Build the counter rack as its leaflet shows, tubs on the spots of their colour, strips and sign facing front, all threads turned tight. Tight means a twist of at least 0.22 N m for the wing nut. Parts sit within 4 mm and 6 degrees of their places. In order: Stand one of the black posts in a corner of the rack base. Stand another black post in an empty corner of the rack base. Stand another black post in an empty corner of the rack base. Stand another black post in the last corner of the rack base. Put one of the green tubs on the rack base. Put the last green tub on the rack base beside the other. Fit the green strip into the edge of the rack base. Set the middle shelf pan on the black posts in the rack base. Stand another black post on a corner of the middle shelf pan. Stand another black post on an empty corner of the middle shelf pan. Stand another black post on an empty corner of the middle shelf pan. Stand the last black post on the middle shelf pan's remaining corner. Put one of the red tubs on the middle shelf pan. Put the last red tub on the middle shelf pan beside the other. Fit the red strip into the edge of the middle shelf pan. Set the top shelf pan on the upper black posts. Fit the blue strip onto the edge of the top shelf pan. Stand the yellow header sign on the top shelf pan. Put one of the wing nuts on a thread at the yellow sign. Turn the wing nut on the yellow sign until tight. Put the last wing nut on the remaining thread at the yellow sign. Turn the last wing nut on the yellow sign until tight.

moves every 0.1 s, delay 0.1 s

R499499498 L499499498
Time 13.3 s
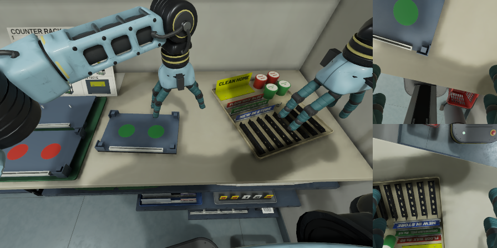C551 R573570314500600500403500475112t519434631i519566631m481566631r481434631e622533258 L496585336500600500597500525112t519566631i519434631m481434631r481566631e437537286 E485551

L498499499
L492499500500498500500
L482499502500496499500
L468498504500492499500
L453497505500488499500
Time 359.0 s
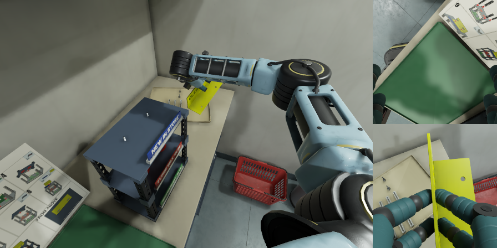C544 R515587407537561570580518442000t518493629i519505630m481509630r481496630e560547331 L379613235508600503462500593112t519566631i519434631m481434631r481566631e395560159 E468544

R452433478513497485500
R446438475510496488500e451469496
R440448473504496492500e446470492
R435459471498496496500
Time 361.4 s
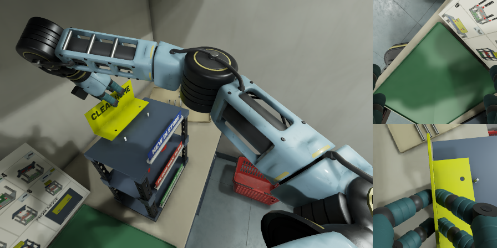C544 R447576357520586546588505453000t518493629i519505630m481509630r481496630e512540319 L380613235508600504462500593112t519566631i519434631m481434631r481566631e396560159 E468544

R506500498
R510501497498501500500
R513501495498501500500
R516502494497501499500e511497506
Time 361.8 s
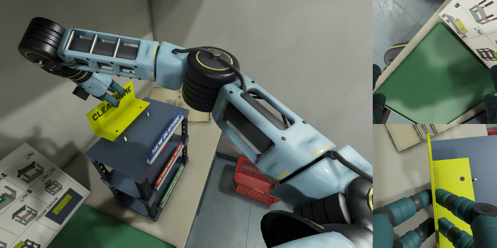C544 R449577357520587545588504452000t518493629i519505630m481509630r481496630e513540320 L380613235508600503462500593112t519566631i519434631m481434631r481566631e396560159 E468544

R517502494497501499500e512495506
R515501495497501499500e510493504
R511501496e507493502
R507501497498501500500e504493500
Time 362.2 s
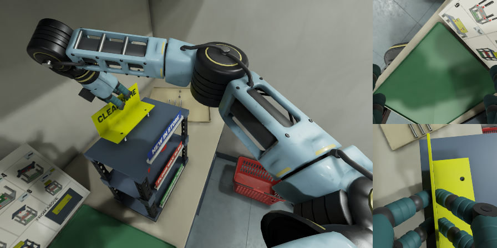C544 R453577355521588543587502451000t518493629i519505630m481509630r481496630e517539322 L380613235508600504463500593112t519566631i519434631m481434631r481566631e396560159 E468544

R504502498t501518490i499467473r499526483e501495499
R503502498
hold
hold
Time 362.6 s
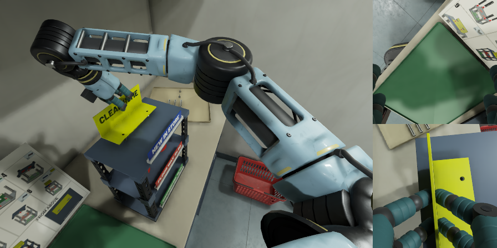C544 R454578355522588541587502451000t519493630i519505630m481508630r481496630e518537322 L380613235508600504462500593112t519566631i519434631m481434631r481566631e396560159 E468544

hold
hold
hold
R503499500
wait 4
R502500500
R502501500
R501502500501499500500
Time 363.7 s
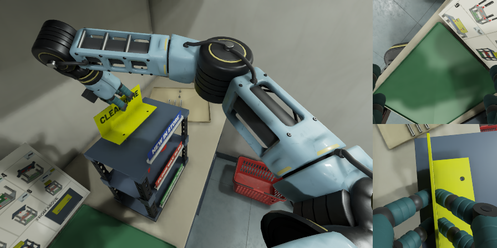C544 R454579355522589541587501451000t519493630i519505630m481508630r481496630e518537322 L380613235508600503462500593112t519566631i519434631m481434631r481566631e396560159 E468544

R501503500
R502503499
R502504499
R502504499
